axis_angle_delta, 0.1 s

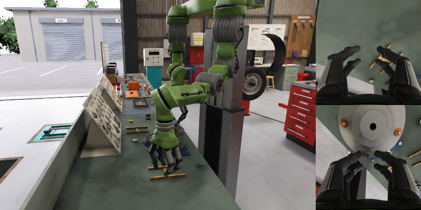R 249 41 134, 0 0 -100, 56 -83 0, 27, tips 19 -21 147, 18 22 147, -18 22 147, -18 -22 147. L 514 355 99, -1 0 -100, 18 -98 0, 37, tips 19 27 146, 18 -26 147, -18 -26 147, -18 27 146. Base. Camera 863 918 519, -48 -83 -28, -87 50 -1

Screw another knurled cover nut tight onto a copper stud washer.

right position: 0.1 -0.8 0.1; rotation: 0.00 0.00 1.00 30.0; gripper: 2.8; thumb: 0.0 0.0 0.0; index: 0.0 0.0 0.0; middle: 0.0 0.0 0.0; ring: 0.0 0.0 0.0
left position: 0.0 0.0 0.0; rotation: 0.53 -0.85 -0.06 0.1; gripper: 3.8; thumb: 0.0 0.0 0.0; index: 0.0 -0.1 0.0; middle: 0.0 0.0 0.0; ring: 0.0 0.0 0.0
